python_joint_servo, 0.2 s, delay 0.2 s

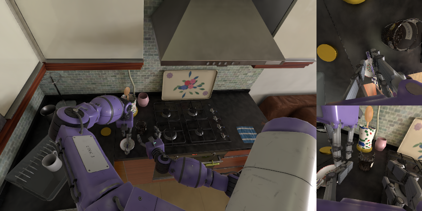R joints 44 14 -64 89 -33 -55 -104, 567 169 86, 87 32 -38, 34 -94 0, 97. L joints 86 60 -101 74 101 -57 -147, 586 297 63, -6 -1 -100, 6 -100 0, 23. Torso joints 516. Camera 67 178 931, 66 -7 -75, -2 -100 8
right.servo_j([0.777, 0.248, -1.121, 1.550, -0.574, -0.962, -1.811])
right.gripper.move(0.097)
left.servo_j([1.493, 1.041, -1.754, 1.290, 1.754, -0.995, -2.571])
left.gripper.move(0.023)
torso.move(0.516)

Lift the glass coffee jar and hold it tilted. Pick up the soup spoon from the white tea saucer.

right.servo_j([0.782, 0.191, -1.119, 1.396, -0.736, -0.870, -1.678])
right.gripper.move(0.090)
left.servo_j([1.492, 1.042, -1.755, 1.291, 1.753, -0.994, -2.571])
